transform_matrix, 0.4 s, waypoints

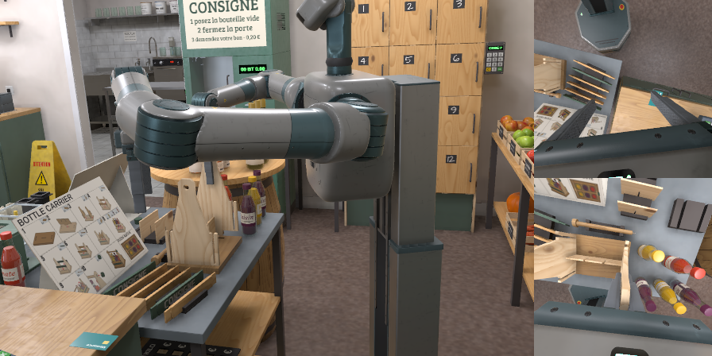R 391 -436 231, 0 0 -100, -36 -93 0, 10. L 545 119 360, 0 0 -100, 0 100 0, 128. Base. Camera 382 1298 724, -10 -96 -28, -99 12 -5
right matrix: 0.934 -0.357 -0.004 0.391 -0.357 -0.934 0.001 -0.436 -0.004 0.000 -1.000 0.231; gripper: 0.010
left matrix: -1.000 0.000 -0.003 0.545 0.000 1.000 0.002 0.119 0.003 0.002 -1.000 0.360; gripper: 0.128
base: 0.000 0.000 0.000

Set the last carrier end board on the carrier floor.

right matrix: 0.936 -0.352 -0.002 0.390 -0.352 -0.936 0.001 -0.436 -0.003 -0.001 -1.000 0.230; gripper: 0.000
left matrix: -1.000 0.000 -0.001 0.544 0.000 1.000 0.001 0.119 0.001 0.001 -1.000 0.360
